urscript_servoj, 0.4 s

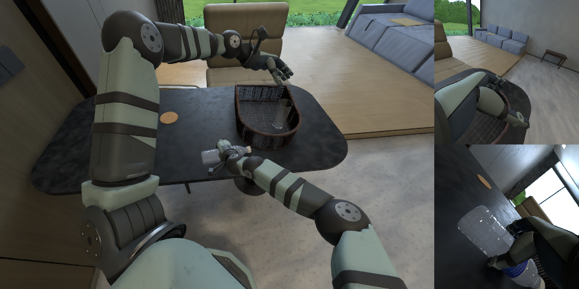R joints 79 -19 74 65 21 29 -73, 457 312 37, 18 28 -94, 58 75 33, 55, tips 13 1 105, 18 68 106, 3 68 106, -10 68 102. L joints 141 26 1 75 -40 -28 37, 632 194 354, 0 -86 -51, -99 -7 11, 81, tips 13 8 104, 17 -87 105, 3 -87 105, -11 -87 103. Torso joints 651. Camera 114 51 629, 49 40 -78, 63 -78 0
servoj([1.3839, -0.3389, 1.2913, 1.1378, 0.3600, 0.4984, -1.2768]) # right
rq_move(81) # right
set_thumb([0.013, 0.001, 0.105]) # right
set_index([0.018, 0.068, 0.106]) # right
set_middle([0.003, 0.068, 0.106]) # right
set_ring([-0.010, 0.068, 0.102]) # right
servoj([2.4661, 0.4589, 0.0135, 1.3086, -0.7016, -0.4913, 0.6486]) # left
rq_move(0) # left
set_thumb([0.013, 0.008, 0.104]) # left
set_index([0.017, -0.087, 0.105]) # left
set_middle([0.003, -0.087, 0.105]) # left
set_ring([-0.011, -0.087, 0.103]) # left
set_torso([0.651])

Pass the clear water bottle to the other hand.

servoj([1.4345, -0.3248, 1.3312, 1.1864, 0.4180, 0.5093, -1.2475]) # right
rq_move(142) # right
set_thumb([0.015, 0.043, 0.096]) # right
set_index([0.017, 0.046, 0.100]) # right
set_middle([0.003, 0.055, 0.102]) # right
set_ring([-0.010, 0.062, 0.101]) # right
servoj([2.4695, 0.4578, 0.0120, 1.3129, -0.7012, -0.4895, 0.6478]) # left
set_thumb([0.013, 0.010, 0.103]) # left
set_index([0.017, -0.089, 0.104]) # left
set_middle([0.003, -0.090, 0.105]) # left
set_ring([-0.010, -0.090, 0.103]) # left
